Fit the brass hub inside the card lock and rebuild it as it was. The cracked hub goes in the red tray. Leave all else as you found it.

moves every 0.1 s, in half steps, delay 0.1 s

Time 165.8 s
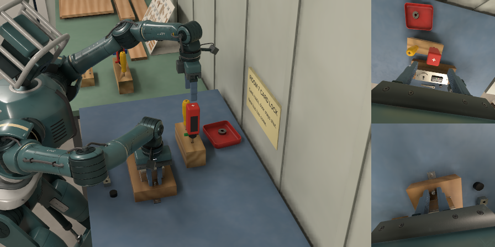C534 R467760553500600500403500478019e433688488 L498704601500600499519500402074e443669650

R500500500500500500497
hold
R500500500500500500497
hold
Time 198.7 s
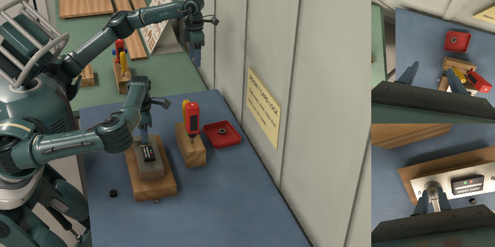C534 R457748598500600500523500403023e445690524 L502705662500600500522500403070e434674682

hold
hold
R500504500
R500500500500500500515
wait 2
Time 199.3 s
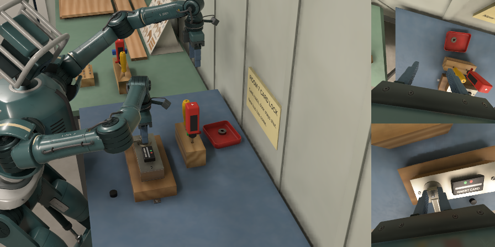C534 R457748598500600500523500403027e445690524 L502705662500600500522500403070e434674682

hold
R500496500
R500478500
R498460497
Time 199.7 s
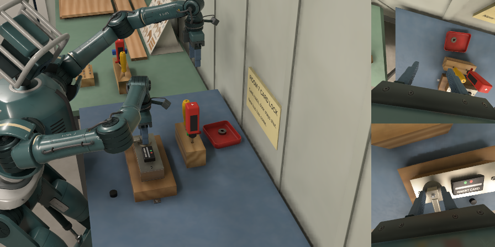C534 R457747598500600500523500403038e445690524 L502705662500600500522500403070e434674682

R489454481499496498500
R478460462500490500500
R466488438500484500500
R457518420500480500500
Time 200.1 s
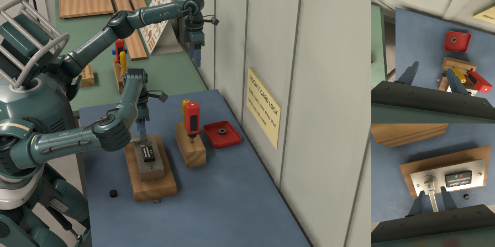C534 R454739594501600500527500404038e444685519 L502705662500600500522500403070e434674682

R453536413498478501500e481514412
R454538415498480501500 Le496494498
R453540418500480500500
R453542418500478500500
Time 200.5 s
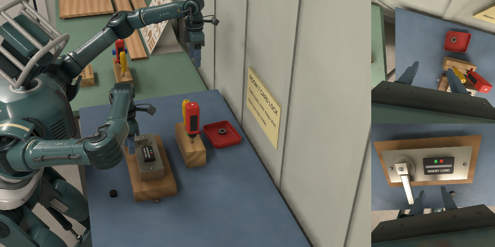C534 R445744577501600500541500409038e440688501 L502705662500600500522500403070e434673682

R454542419498480501500
R459538426498482501500
R468530442498484501500
R477522458500488500500
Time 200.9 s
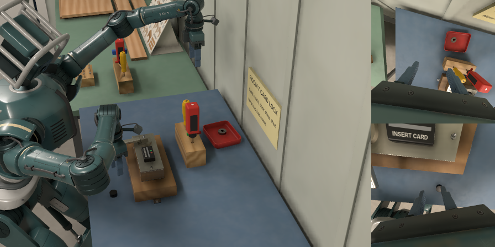C534 R435753560501600500554500416038e432694484 L502705662500600500522500403070e434673682

R488512479
R495504494
hold
hold
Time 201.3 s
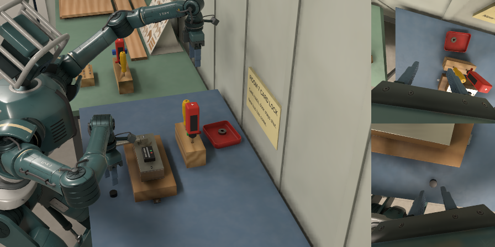C534 R432756554501600501558500419038e428697478 L502705662500600500522500403070e434673682

hold
R502522499e501502502
R502544499
R502554499
R500554500
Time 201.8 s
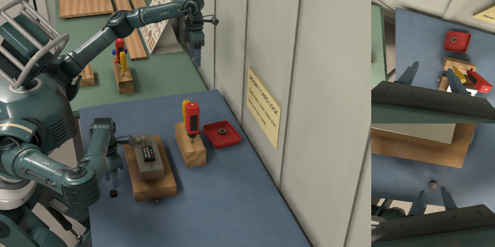C534 R432760554501600500558500419038e429698479 L502705662500600500522500403070e434673682

R500546500
R500532500
R500516500
hold
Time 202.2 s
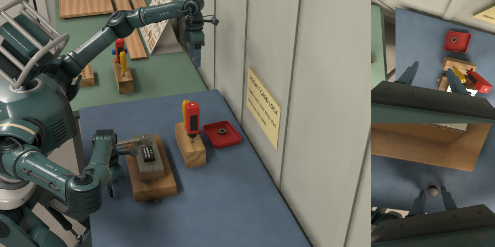C534 R432770554501600500558500419038e430704479 L502705662500600500522500403070e434673682

hold
R500500500500500500462
hold
hold
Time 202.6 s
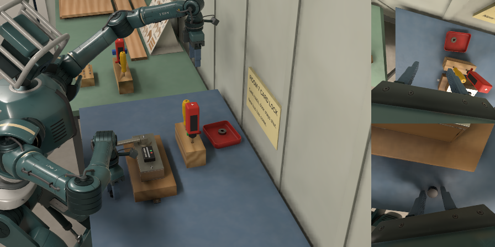C534 R432771554501600500558500419036e430704479 L502705662500600500522500403070e434673682

hold
hold
hold
R501478502
R503456508500498500500
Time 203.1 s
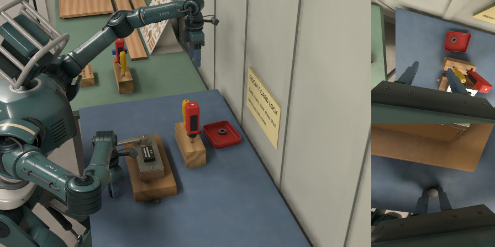C534 R432771554501600500558500419024e430704479 L502705662500600500522500403070e434673682

R510444520500490500500
R519442533498484501500
R528444549498478501500
R532450558500474500500
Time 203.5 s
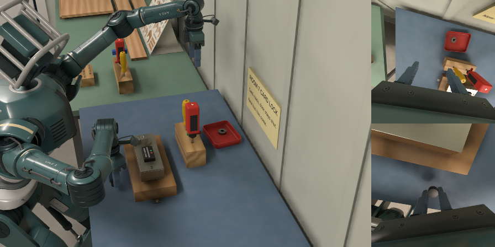C534 R434760558501600500563500423024e432698483 L502705662500600500522500403070e434673682

R533452563500474500500e530470559
R533452560500474500500e526470560
R534454562500472500500e524476561
R537458565502470499500e522482561
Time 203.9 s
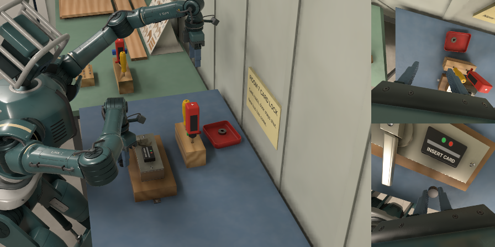C534 R441749570500600500577500436024e439692495 L502705662500600500522500403070e434673682

R536462568502470499500
R537466569500470500500
R539474571500470500500
R536480568502470499500
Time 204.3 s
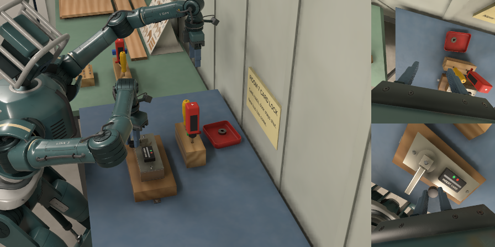C534 R449741585500600500589500455024e443689510 L502705662500600500522500403070e434673682

R531488557502474499500
R523496542500482500500
R514500522500490500500
hold
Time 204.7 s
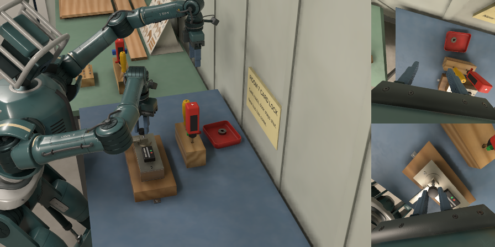C534 R456738597500600500596500472024e445689523 L502705662500600500522500403070e434673682

R500500500
hold
hold
R500510500
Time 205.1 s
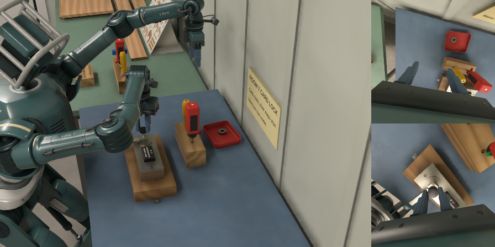C534 R456738598500600500597500474024e445689524 L502705662500600500522500403070e434673682

R503520500
R503522500
R500518500
hold
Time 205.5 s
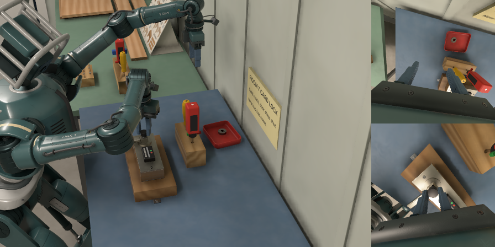C534 R457741598500600500596500474025e446691524 L502705662500600500522500403070e434673682

hold
hold
R501506502
R504504502500500500500
R502504503
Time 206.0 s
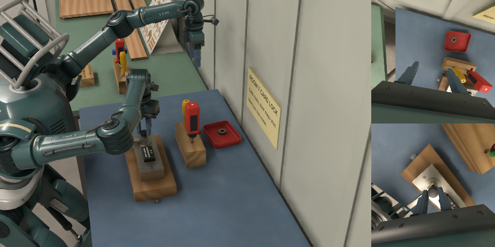C534 R457741598500600500596500474024e446691524 L502705662500600500522500403070e434673682

R500504503
R497504502
R494504502
R493504497
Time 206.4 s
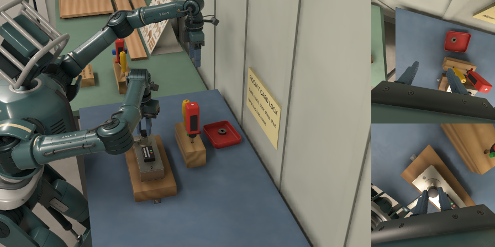C534 R457741598500600500596500474024e446691524 L502705662500600500522500403070e434673682

R495504496
R498504494
R501504494
R504504495
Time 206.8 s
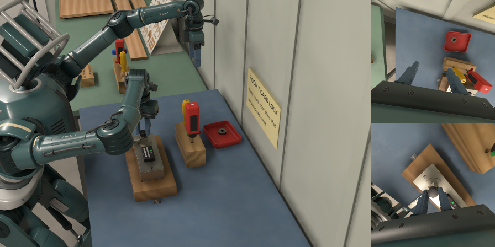C534 R456741598501600501596500474024e446691523 L502705662500600500522500403070e434673682

R505504496
R506504498
R506502501
R507500503
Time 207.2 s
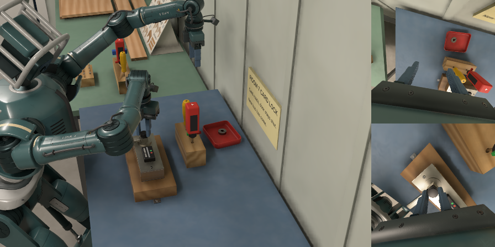C534 R456742598500600500597500474024e446691523 L502705662500600500522500403070e434673682

R505500504
R504500502
R501502502
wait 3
R501502502502526499500
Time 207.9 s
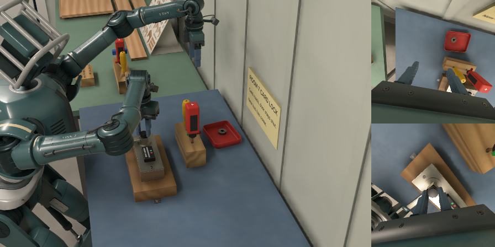C534 R456742598500600500596500474024e446691524 L502704662500600500522500403070e434673682

R501502502502552499500e498490497
R500502500500580500500
R500502500500600500500
R500502500500610500500
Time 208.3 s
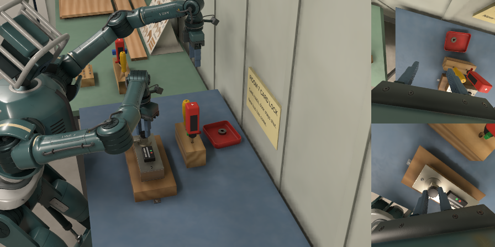C534 R456742598500600500582500443024e445690523 L502704662500600500522500403070e434673682

R500502500500612500500e494478502
R502502499499614498500
R500502497499614498500
R500502497500612500500
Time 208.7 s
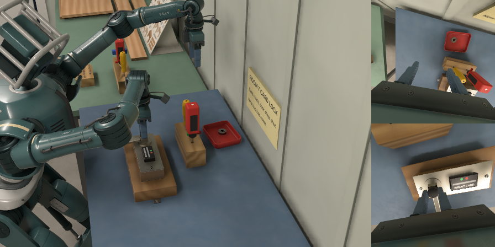C534 R456742598500600501524501403024e444686523 L502705662500600500522500403070e434673682

R500502497498614501500
R500502497498614501500
R500502497498614501500e491474501
R499502496498612501500
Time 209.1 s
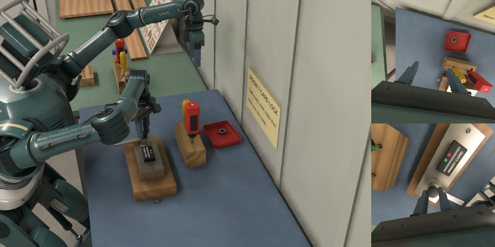C534 R456742598501600500436501423024e443682524 L502705662500600500522500403070e434673682

R499502496498614501500
R499502496498612501500
R499502496498612501500
R498502494498614501500e487470509
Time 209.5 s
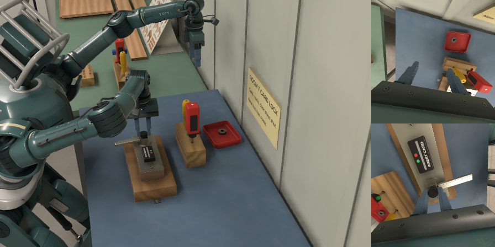C534 R457742598501600501400501496024e441677525 L502705662500600500522500403070e434673682

R496502495498614501500
R496502495497612502500
R496502495497612502500
R496502495498614501500
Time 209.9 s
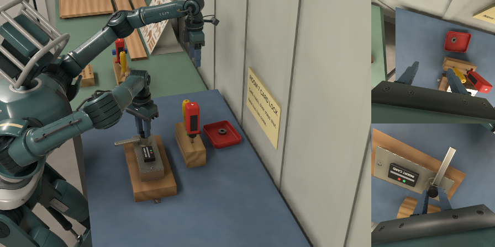C534 R457742598501600500430500571024e438671527 L502705662500600500522500403070e434673682

R495502496498614501500
R495504496500612503500e480468517
R496504498500612503500
R496502498498612501500
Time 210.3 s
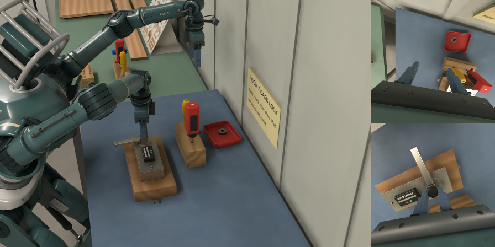C534 R457742598500600501506499600024e435665529 L502705662500600500522500403070e434673682

R496502498498612501500
R496502498498614501500
R496500498498614501500
R497500500500612503500
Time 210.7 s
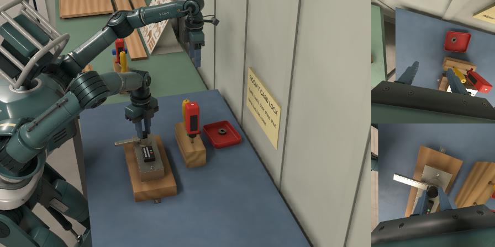C534 R457742598501600501578499563024e430658533 L502705662500600500522500403070e434673682

R497498500500612503500
R497498500498610501500
R497498500498604501500e457468546
R497498500498582501500e443466561
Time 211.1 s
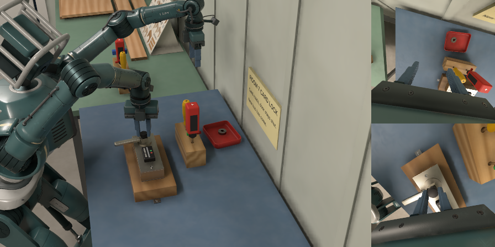C534 R457742598501600501599500485024e423652539 L502705662500600500522500403070e434673682

R497496500498558501500e440472568
R500496500498532501500e460484544
hold
hold
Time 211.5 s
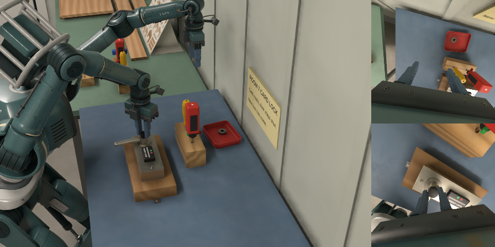C534 R456742598501600500582500443024e413647551 L502705662500600500522500403070e434673682

hold
hold
R500496500500500500510
hold
hold
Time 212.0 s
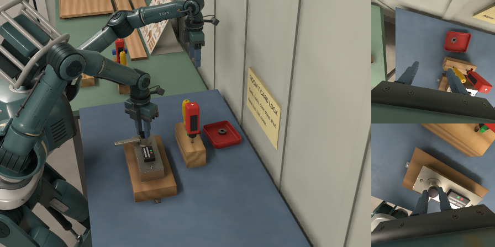C534 R456742598501600500582500442025e413647551 L502705662500600500522500403070e434673682

hold
R499502498501486502500
R499502498501462502500
R500502500500434500500
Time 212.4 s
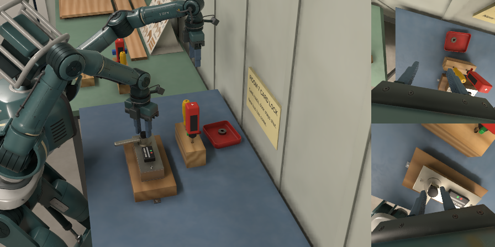C534 R456742598500600500584500446034e413646551 L502705662500600500522500403070e434673682

R500500500500410500500
R498500501500396500500
R500500500500392500500e545528450
R500500500500388500500
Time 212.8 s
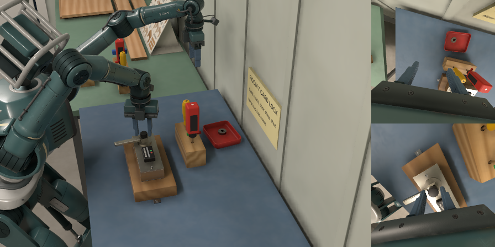C534 R456742598500600500600500503034e419649544 L502705662500600500522500403070e434673682

R502500499500388500500
R500500500500388500500
R500500500500388500500
R500502500500386500500
